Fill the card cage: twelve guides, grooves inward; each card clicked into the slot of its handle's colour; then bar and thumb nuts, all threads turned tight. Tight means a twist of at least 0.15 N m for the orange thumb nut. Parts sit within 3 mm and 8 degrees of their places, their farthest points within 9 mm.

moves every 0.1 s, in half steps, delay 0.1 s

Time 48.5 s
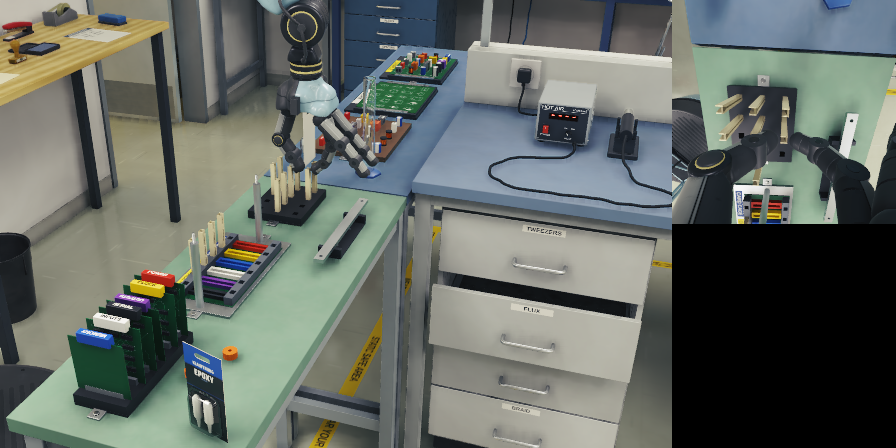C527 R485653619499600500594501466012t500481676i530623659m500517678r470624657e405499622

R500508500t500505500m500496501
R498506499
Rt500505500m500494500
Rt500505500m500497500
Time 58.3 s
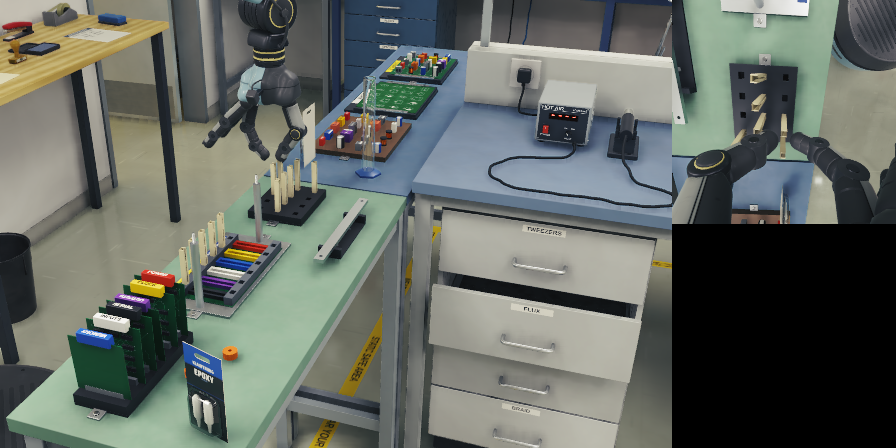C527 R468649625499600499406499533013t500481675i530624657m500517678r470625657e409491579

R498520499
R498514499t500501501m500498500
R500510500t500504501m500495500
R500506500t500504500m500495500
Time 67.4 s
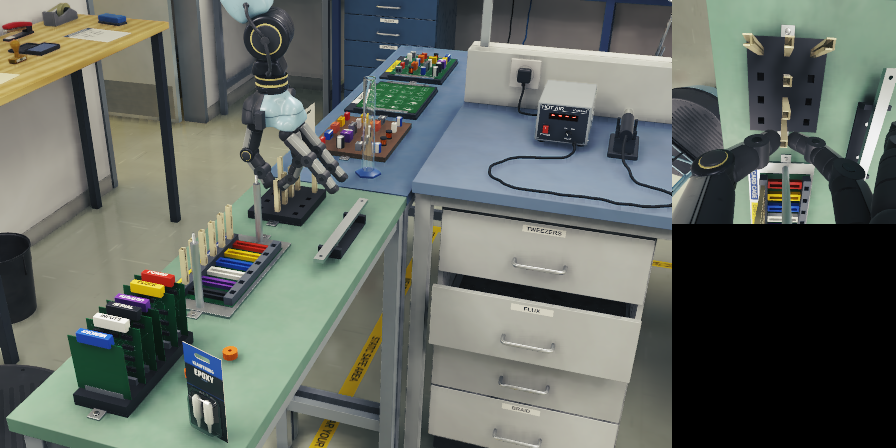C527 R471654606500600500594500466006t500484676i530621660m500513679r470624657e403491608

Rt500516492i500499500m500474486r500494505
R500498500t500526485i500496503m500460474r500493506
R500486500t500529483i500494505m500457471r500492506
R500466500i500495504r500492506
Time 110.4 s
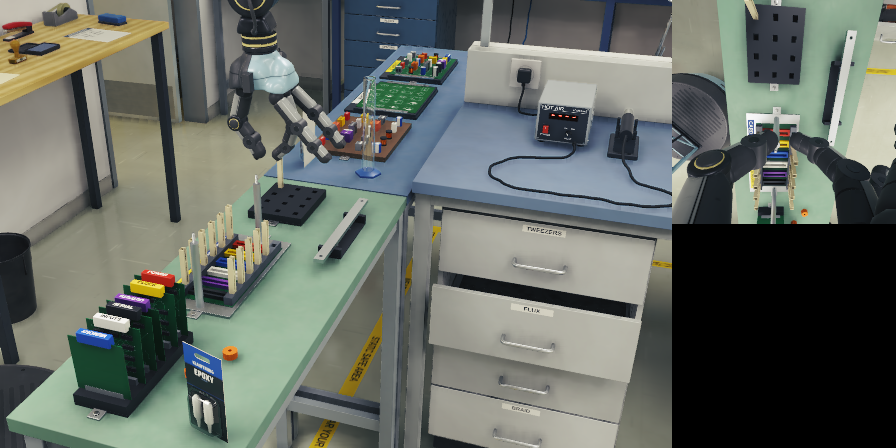C527 R469632591503600498594497466013t500481676i530624658m500517678r470619662e389477599

R503504611503500504500r500505496
R504506609503500504500r500504496
R505514607
R504524605
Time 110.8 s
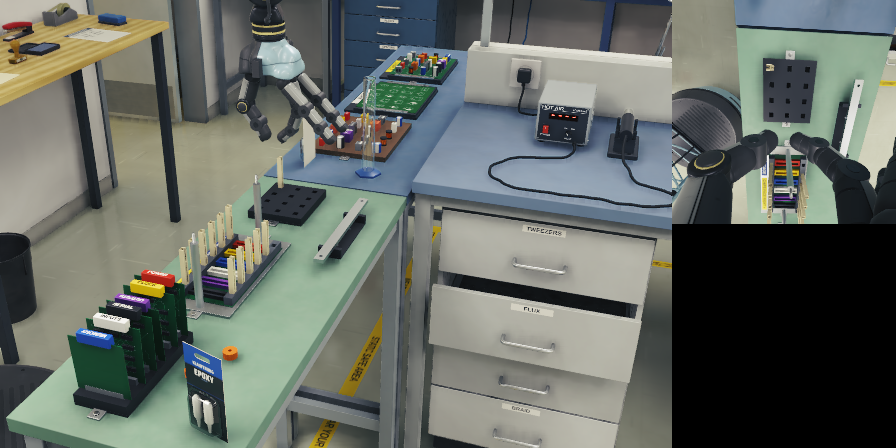C527 R470633615500600499594500466013t500481676i530625657m500517678r470623658e389480609

R503538589502500501500
R502552568
R502562541
R501564521
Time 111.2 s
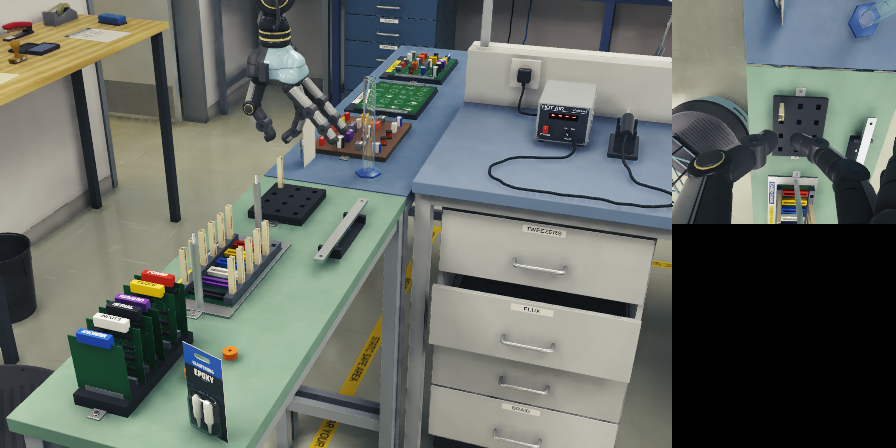C527 R471642632499600499594501466013t500481676i530625657m500517678r470625657e392487620

R500554504
R501540498
R498524499502500501500
R497516501t500501500m500499500
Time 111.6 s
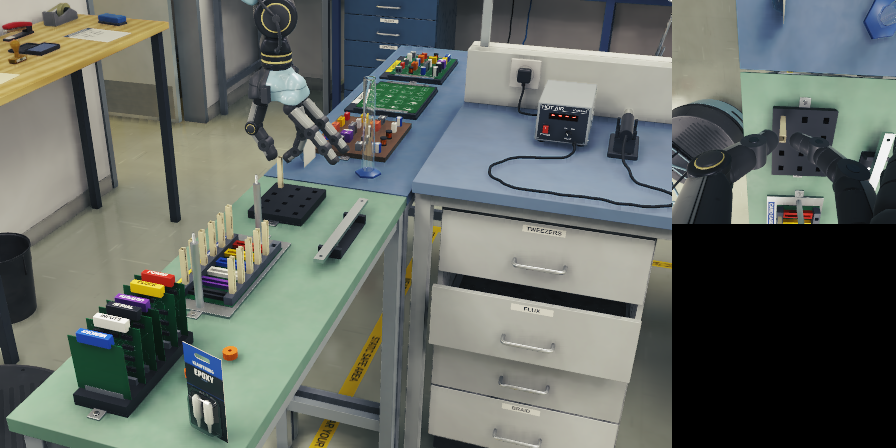C527 R471652633499600500594501466013t500481676i530625657m500517678r470625657e398493623

R500508500t500504500m500496500
R501504498
R501502498t500504500m500496500
Rt500504500m500496500
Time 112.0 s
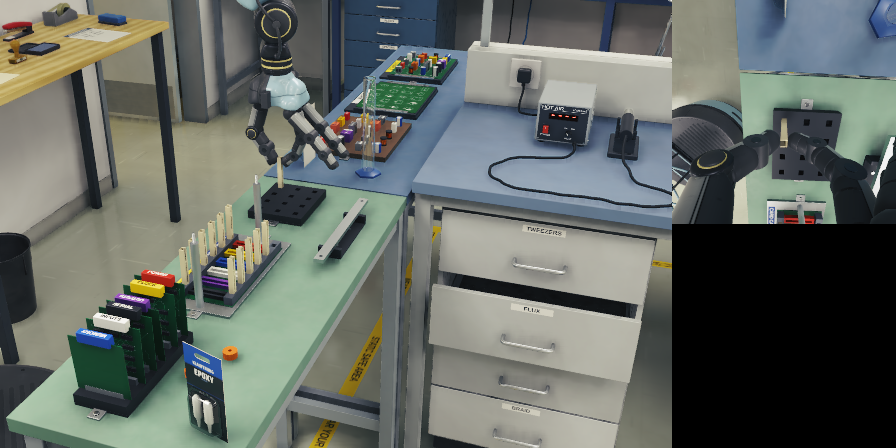C527 R471654633499600500594501466007t500484676i530625657m500514678r470625657e400494623

Rt500504498i500499501m500493497r500499501
Rt500515493i500496503m500476488r500495505
R500498500t500525486i500493506m500461476r500493506
R500486500t500528484i500493506m500458472r500493506
R500470500i500492506m500458473r500492506
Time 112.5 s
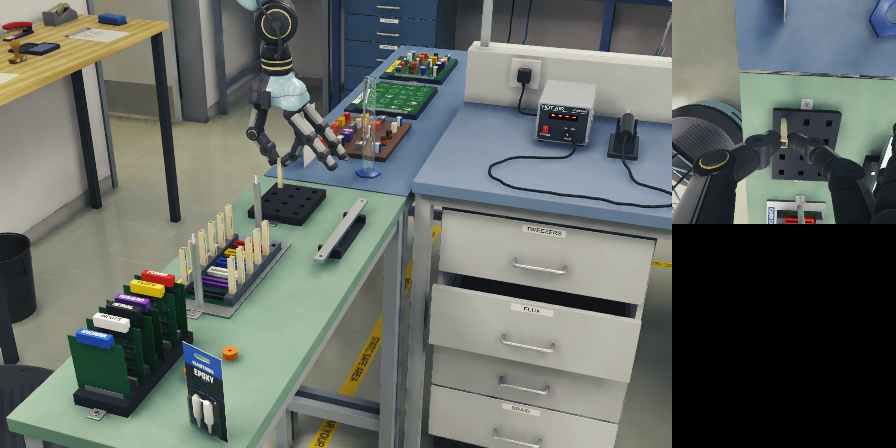C527 R471654633499600500594501466001t500486675i530621660m500511677r470621660e400494623

R499448493i500492506r500492506
R499434484t500527485i500492506r500492506
R499432466i500492505r500492505
R501440445499500497500i500492505r500492505
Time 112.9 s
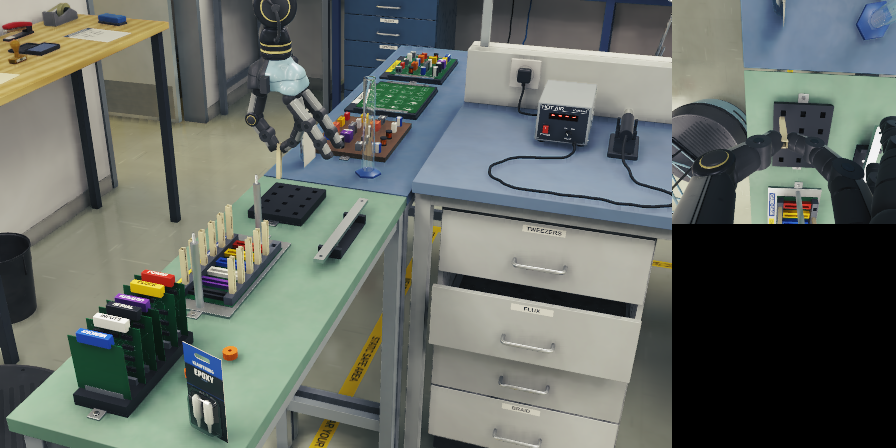C527 R471644632499600500594501466001t500487674i530612667m500511677r470612667e395489620

R503452423
R501462409499500497500i500494504r500493504e482472460
R501474400
R500484397499500497500
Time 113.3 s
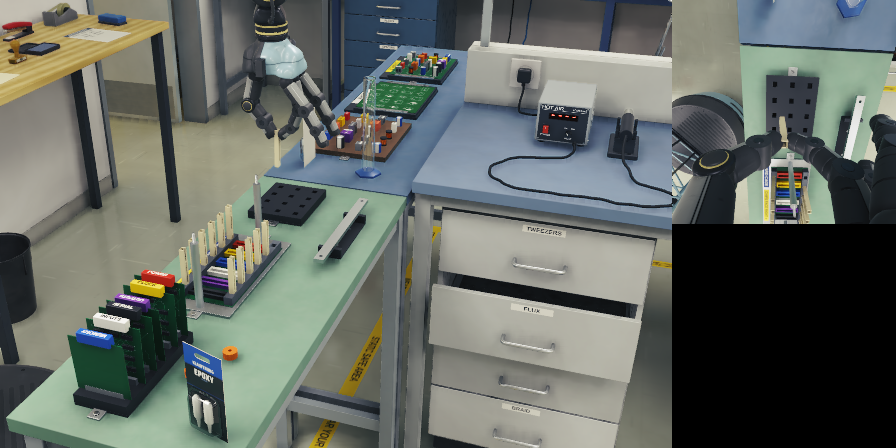C527 R471634617501600500594499466001t500487674i530604672m500511677r470604672e389481611

R502490394497500496500i500500499r500497501
R500496393
R501500395497500496500i500501499r500497501
R501504395i500496502r500496501
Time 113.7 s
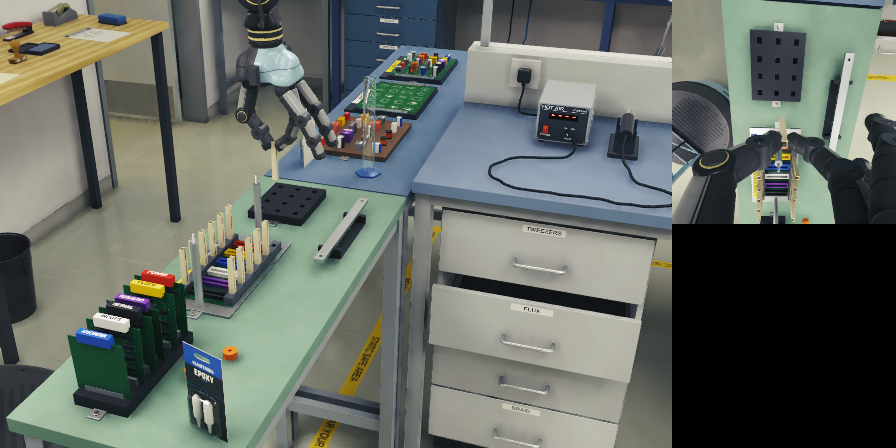C527 R471631595503600499594497466001t500487674i530601674m500511677r470598675e389478601

R501514400
R501528409498500499500
R500548437
R499560466i500498501
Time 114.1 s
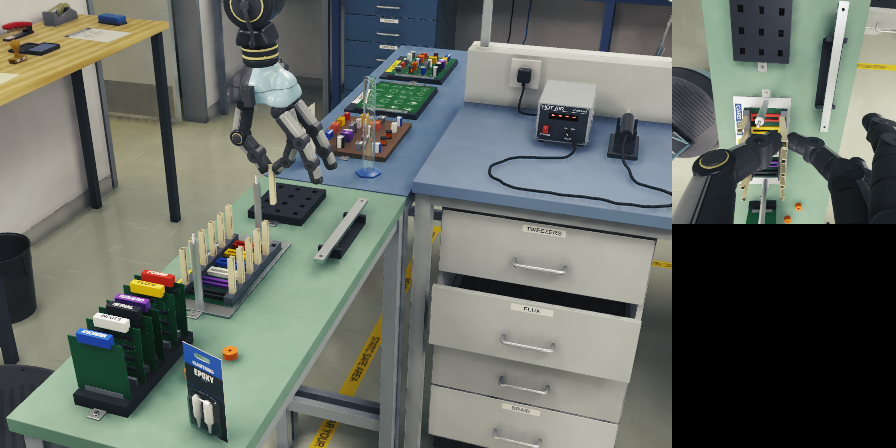C527 R471634573505600499594495466001t500487674i530598675m500511677r470594676e393478591

R499560488498500499500
R500548496
R499532502
R499518502
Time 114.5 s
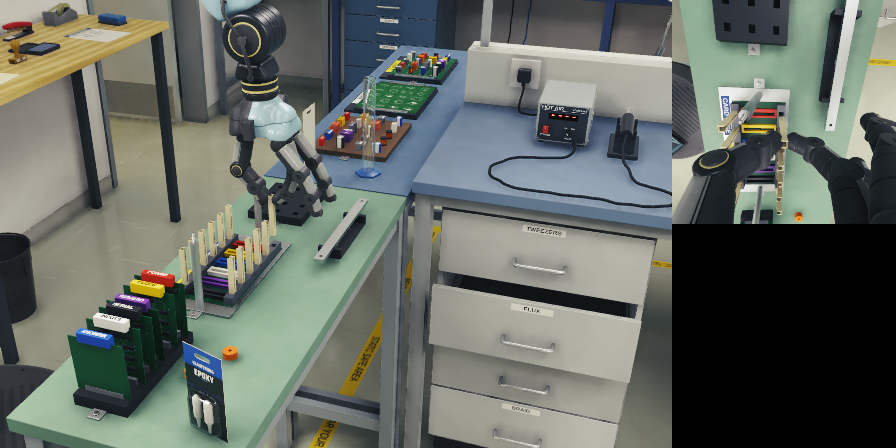C527 R471646569505600498594495466001t500487674i530596676m500511677r470594676e401484589

R500508500
R500502500501500498500
hold
hold
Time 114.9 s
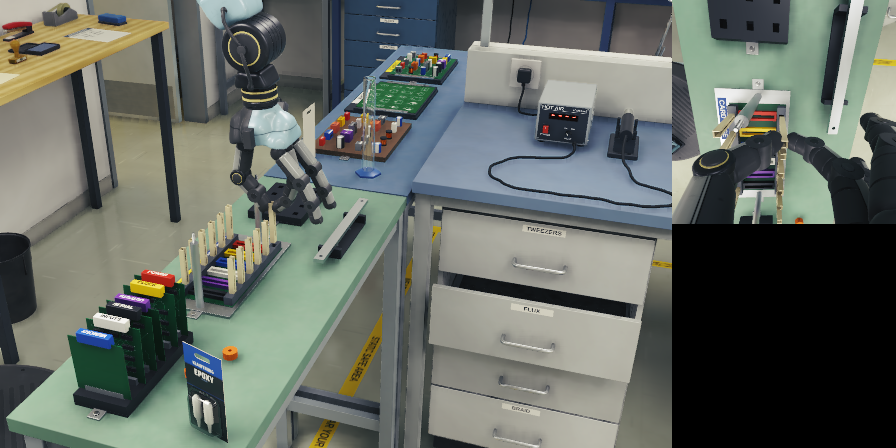C527 R471649569505600498594494466001t500487674i530596676m500511677r470594676e402485589

R500500500
R498504499
R498508499
R498510499
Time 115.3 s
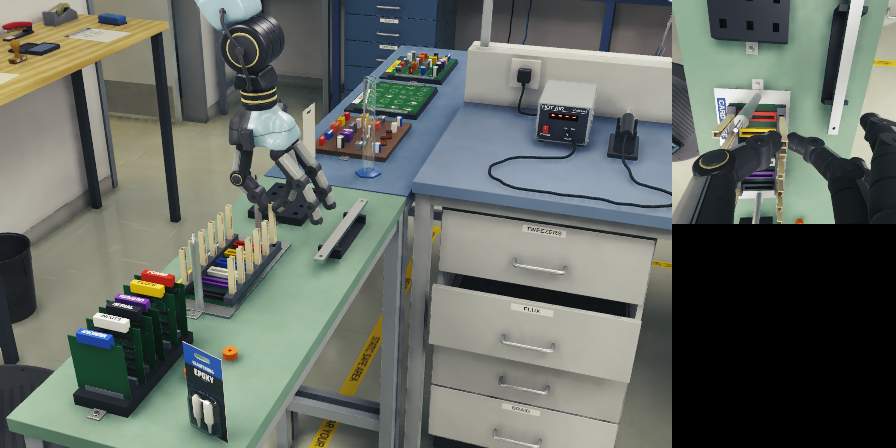C527 R471649569506600498594494466001t500487674i530596676m500511677r470594676e402485588

R500512500
R502512501499500502500
R504512502498500504500
R502516501
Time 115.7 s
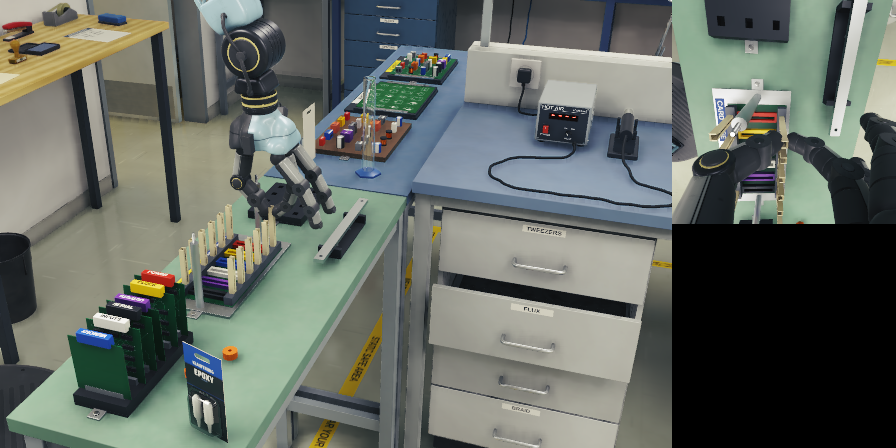C527 R471651569505600498594495466001t500487674i530596676m500511677r470594676e404486588

R498518499
R496520498
R497524501
R497526501
